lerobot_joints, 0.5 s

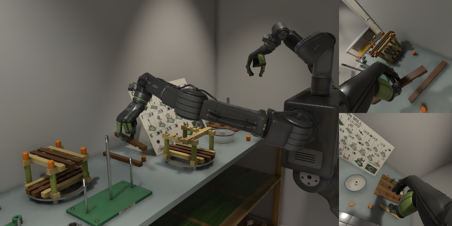R joints 136 64 -85 111 97 -104 52, 383 -293 305, -1 0 -100, 99 -10 -1, 33, tips 15 23 125, 24 70 125, 6 70 125, -10 41 66, -21 39 59. L joints 108 32 -104 60 72 -100 98, 614 348 125, -2 -5 -100, -24 -97 5, 13, tips 15 -33 125, 24 -61 126, 6 -62 125, -10 -41 57, -22 -41 52. Torso joints 260. Base. Camera -255 1211 545, 59 -76 -26, -79 -61 -2
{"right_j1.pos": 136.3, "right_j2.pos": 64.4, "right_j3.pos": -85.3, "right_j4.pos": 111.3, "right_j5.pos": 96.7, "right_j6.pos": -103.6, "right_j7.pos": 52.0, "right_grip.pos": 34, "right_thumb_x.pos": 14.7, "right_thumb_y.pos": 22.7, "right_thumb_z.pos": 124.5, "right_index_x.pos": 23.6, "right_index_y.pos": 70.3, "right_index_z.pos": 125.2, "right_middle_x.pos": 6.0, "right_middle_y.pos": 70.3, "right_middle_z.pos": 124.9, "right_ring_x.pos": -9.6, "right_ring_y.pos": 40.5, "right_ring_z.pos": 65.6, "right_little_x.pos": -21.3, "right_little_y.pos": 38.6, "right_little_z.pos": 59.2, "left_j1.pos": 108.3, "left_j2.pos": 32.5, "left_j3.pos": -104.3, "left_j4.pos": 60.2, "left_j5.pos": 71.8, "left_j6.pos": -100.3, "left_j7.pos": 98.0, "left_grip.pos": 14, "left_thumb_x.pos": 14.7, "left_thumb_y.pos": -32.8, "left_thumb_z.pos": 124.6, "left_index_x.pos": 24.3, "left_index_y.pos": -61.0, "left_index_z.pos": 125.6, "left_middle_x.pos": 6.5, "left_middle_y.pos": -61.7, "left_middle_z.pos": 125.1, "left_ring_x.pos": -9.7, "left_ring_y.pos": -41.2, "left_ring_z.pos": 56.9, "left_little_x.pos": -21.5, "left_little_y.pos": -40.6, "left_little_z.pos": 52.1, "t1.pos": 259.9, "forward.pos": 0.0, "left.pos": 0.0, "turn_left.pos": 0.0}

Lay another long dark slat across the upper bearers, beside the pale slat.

{"right_j1.pos": 136.2, "right_j2.pos": 64.4, "right_j3.pos": -85.4, "right_j4.pos": 111.3, "right_j5.pos": 96.5, "right_j6.pos": -103.5, "right_j7.pos": 52.0, "right_grip.pos": 34, "right_thumb_x.pos": 14.9, "right_thumb_y.pos": 22.8, "right_thumb_z.pos": 123.7, "right_index_x.pos": 23.6, "right_index_y.pos": 70.1, "right_index_z.pos": 125.2, "right_middle_x.pos": 6.1, "right_middle_y.pos": 70.3, "right_middle_z.pos": 124.9, "right_ring_x.pos": -9.7, "right_ring_y.pos": 40.5, "right_ring_z.pos": 65.7, "right_little_x.pos": -21.3, "right_little_y.pos": 38.4, "right_little_z.pos": 59.3, "left_j1.pos": 114.9, "left_j2.pos": 42.7, "left_j3.pos": -96.1, "left_j4.pos": 86.4, "left_j5.pos": 84.5, "left_j6.pos": -97.5, "left_j7.pos": 76.0, "left_grip.pos": 0, "left_thumb_x.pos": 16.5, "left_thumb_y.pos": -44.9, "left_thumb_z.pos": 120.9, "left_index_x.pos": 23.0, "left_index_y.pos": -54.4, "left_index_z.pos": 123.5, "left_middle_x.pos": 6.2, "left_middle_y.pos": -56.8, "left_middle_z.pos": 123.1, "left_ring_x.pos": -10.6, "left_ring_y.pos": -42.6, "left_ring_z.pos": 55.6, "left_little_x.pos": -21.7, "left_little_y.pos": -42.1, "left_little_z.pos": 50.7, "t1.pos": 260.4, "forward.pos": 0.0, "left.pos": 0.0, "turn_left.pos": 0.0}
